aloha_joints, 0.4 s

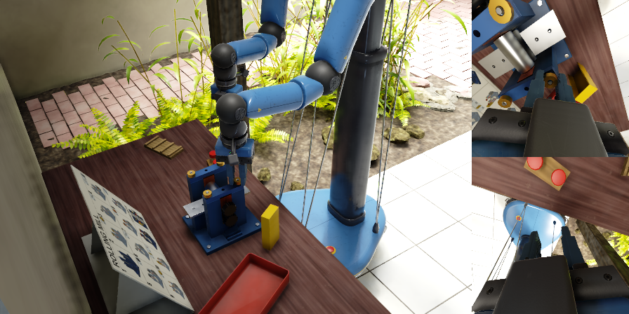R joints -30 6 100 0 -106 0, 418 -20 965, 0 0 -100, 50 -87 0, 35. L joints 9 21 81 0 -103 -139, 558 290 978, 0 0 -100, -76 65 1, 21. Torso joints 827. Base. Camera 987 1169 1778, -35 -72 -60, -87 48 -7
[0.153, 0.372, 1.422, -0.004, -1.798, -2.426, 0.23, -0.525, 0.108, 1.746, -0.001, -1.857, 0.001, 0.37, 0.827, 0.000, 0.000, 0.000]

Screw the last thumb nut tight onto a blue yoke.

[0.152, 0.370, 1.424, -0.004, -1.798, -2.516, 0.39, -0.525, 0.108, 1.746, -0.001, -1.856, 0.001, 0.37, 0.827, 0.000, 0.000, 0.000]
